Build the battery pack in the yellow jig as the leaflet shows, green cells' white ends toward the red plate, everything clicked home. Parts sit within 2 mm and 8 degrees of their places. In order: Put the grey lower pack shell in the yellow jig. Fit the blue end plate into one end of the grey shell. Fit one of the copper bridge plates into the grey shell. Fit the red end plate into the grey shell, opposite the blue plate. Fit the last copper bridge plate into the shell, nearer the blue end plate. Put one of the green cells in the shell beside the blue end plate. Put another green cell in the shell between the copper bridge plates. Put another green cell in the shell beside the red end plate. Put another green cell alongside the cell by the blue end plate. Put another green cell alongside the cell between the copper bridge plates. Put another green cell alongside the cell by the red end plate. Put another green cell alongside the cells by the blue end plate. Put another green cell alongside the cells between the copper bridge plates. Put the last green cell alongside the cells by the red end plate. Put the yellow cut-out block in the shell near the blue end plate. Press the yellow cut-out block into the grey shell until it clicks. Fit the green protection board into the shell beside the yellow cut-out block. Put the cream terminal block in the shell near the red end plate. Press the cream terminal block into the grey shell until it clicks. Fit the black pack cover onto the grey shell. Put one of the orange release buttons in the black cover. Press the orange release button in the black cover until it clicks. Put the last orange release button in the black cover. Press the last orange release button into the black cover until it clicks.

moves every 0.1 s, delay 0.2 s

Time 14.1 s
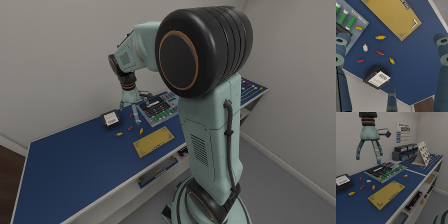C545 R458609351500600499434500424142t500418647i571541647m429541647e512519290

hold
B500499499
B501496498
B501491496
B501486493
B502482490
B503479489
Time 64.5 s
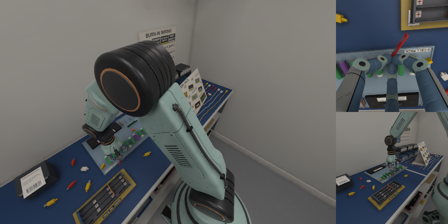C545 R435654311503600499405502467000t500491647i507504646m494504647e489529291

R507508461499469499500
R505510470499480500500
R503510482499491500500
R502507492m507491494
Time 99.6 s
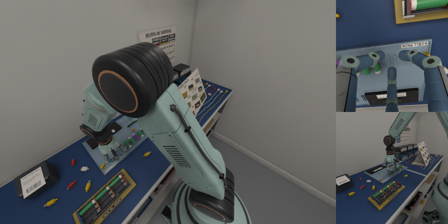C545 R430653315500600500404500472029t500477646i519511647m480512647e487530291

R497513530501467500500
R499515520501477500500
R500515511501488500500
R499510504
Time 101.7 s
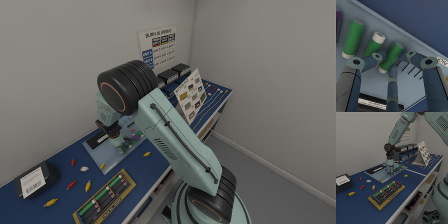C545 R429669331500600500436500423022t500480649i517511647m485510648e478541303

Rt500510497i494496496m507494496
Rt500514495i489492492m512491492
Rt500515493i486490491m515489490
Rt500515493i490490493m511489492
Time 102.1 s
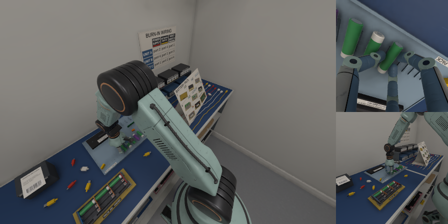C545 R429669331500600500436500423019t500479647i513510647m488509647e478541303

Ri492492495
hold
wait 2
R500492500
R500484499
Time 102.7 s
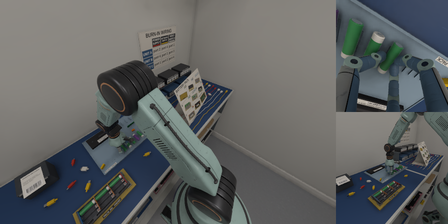C545 R429669331500600500436500423011t500480647i507508643m494508644e478542303

R499477496500501500500
R498476490500504500500
R495479474501514501500
R491484456501525502500
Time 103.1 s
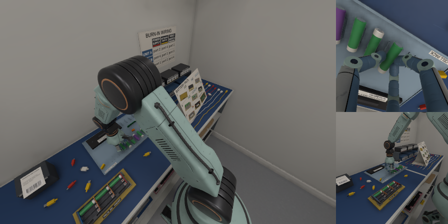C545 R428662330500600500435500424011t500480647i507508643m494508644e481538301

R489489446501533502500
R489493443500537503500
R489497444500538503500
R489499444500538503500
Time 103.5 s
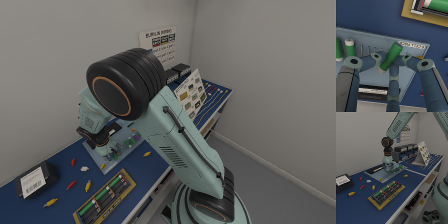C545 R425655311498600503411499455011t500480647i507508643m494508644e484532291

R489500444499537504500
R489501444499537505500
R489502446499537504500
R490503447498535504500
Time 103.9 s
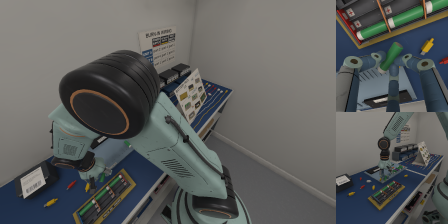C545 R420655287495600506401494510011t500480647i507508643m494508644e483530281

R490506449498532504500
R491509454498527504500
R494512469499516502500
R497512484499506501500
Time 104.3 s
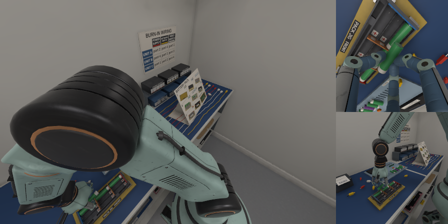C545 R416657264493599509419489557011t500480647i507508643m494508644e480531270

R499508495
hold
R500500500
hold
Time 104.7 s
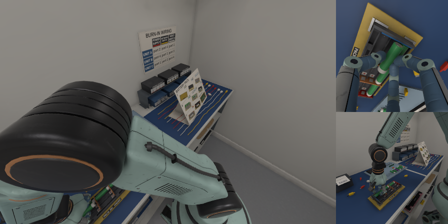C545 R415661257492599509425488565011t500480647i507508643m494508644e476534266

hold
R501504500
R501508501500501501500m508492494
R501509501t500511495i497495498m503494497
R500507500t500504498i505499501m495499501
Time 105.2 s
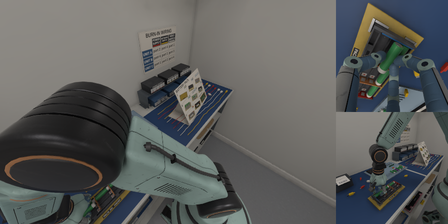C545 R415662257492599508425488565011t500480647i507508643m494508644e475534266

R501504499t500499499i510502503m489503502
R502500499i511502503m488503502
Ri511502503m488502503
Ri505501501m494501501
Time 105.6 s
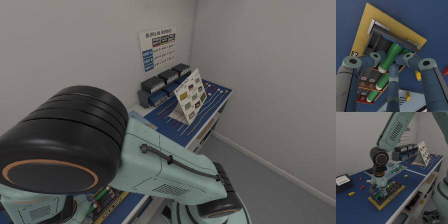C545 R415664257491599509425488565018t500480647i513509645m489509645e474536266

Ri501501500m498500500
Ri500501500m500500501
R500499500
R500493500
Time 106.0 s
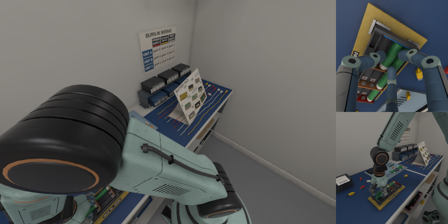C545 R416664257491599509425488565026t500479646i519510646m481510646e474535266

R500487501t500498500i501501500m499501500
R502482508500502500500
R504480518499505500500
R509483535498515500500
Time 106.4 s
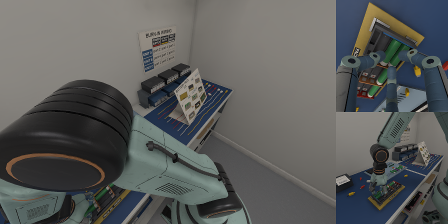C545 R416660258491599509425488565027t500478646i519511646m481511647e476534266

R513488550497526500500
R514492558496532500500
R515495561496534500500
R516497562497535500500
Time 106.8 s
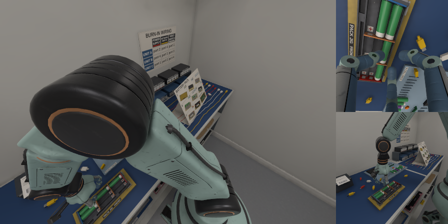C545 R420654275493600507447490584029t500477646i519511646m480511647e483529273

R516499563497536499500
R516500562497536499500
R516502562498535499500
R516504562498535499500
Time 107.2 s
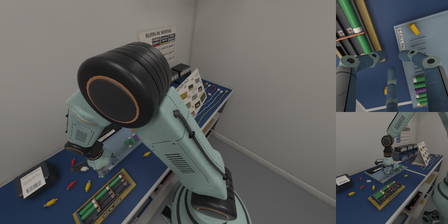C545 R426653302496600503498497600029t500477646i519511646m480511647e487528284

R515507560498534499500
R514511556499531498500
R513515548500525498500
R508517531500514499500
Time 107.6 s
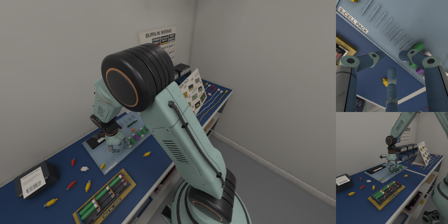C545 R434656331499600500553501585029t500477646i519511646m480511647e487533299

R504515515501505500500
R501509504501501500500
hold
hold
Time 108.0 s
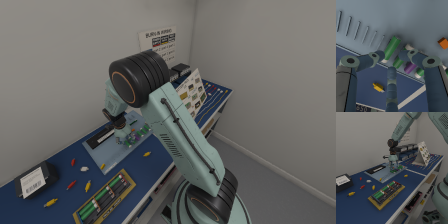C545 R436661340500600500564500577029t500477646i519511646m480511647e485537304

hold
R499507500
R499514500
R499517500
R500516500
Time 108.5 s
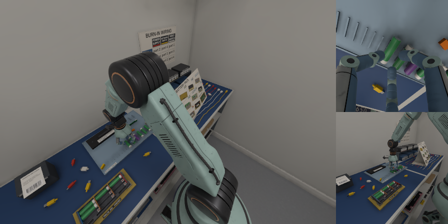C545 R436663340500600500564500577029t500477646i519511646m480511647e484538305

R500509500
R500503500
hold
Rt500510500i491495500m505497500
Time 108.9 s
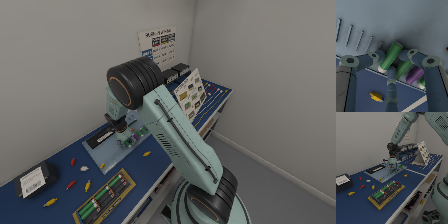C545 R436669340500600500564500577029t500477646i519511646m480511647e482541307

hold
R500501500t500499500i495497500m505497500
Ri496496499m506496499
Rt500506498i495495498m505496498
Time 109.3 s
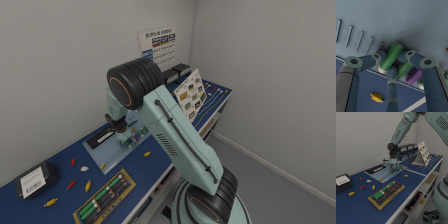C545 R436669340500600500564500577022t500481648i515510648m483510647e482541307

Rt500513496i490492494m509494494
Rt500517494i486490491m513491491
Rt500517493i486489491m513490492
Rm509491494
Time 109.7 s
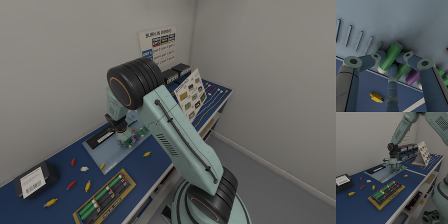C545 R436669340500600500564500577017t500480647i511509647m488509646e482541307

hold
hold
hold
R500493500
R500485500
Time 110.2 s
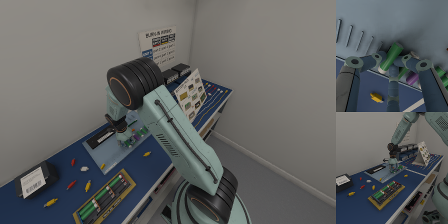C545 R436669340500600500564500577011t500481647i506509644m493509644e482541307

R500479498
R499476494501497500500
R497477480501489500500
R494482463501479501500
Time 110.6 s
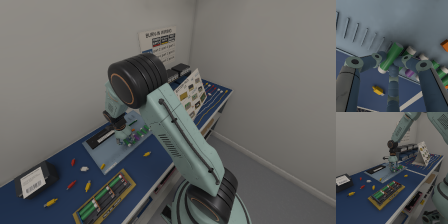C545 R436662339500600500563500577011t500481648i506509644m493509644e484538305

R492488453502471501500
R492492447503465501500
R492496446503463501500
R492498446503463501500
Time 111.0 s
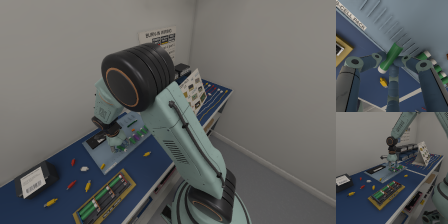C545 R433655323498600503532498595011t500481648i506509644m493509644e488531296

R492500446503463501500
R492501446503463500500
R491502445504463500500
R492503446504464500500
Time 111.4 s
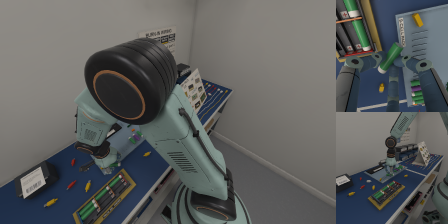C545 R430654299494600507476492597011t500481648i505509644m493509644e490527285

R492506449503468500500
R494509456503474499500
R496512470502484500500
R498512485
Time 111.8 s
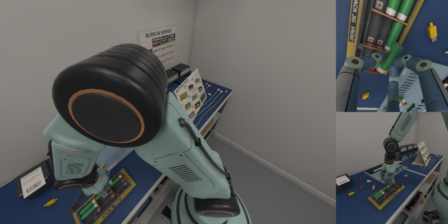C545 R427656276490599510432486572011t500481648i505509644m493509644e487527276

R500508496499499500500
hold
hold
hold
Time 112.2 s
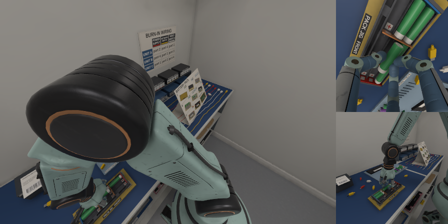C545 R426660270489599510425485564011t500481648i505509644m493509644e483529272

R500504500499500499500
R500509500499500497500t500512495i494493495m506494496
R499511500t500504499i498497499m502498499
R500510500t500499500i501500500m499501500
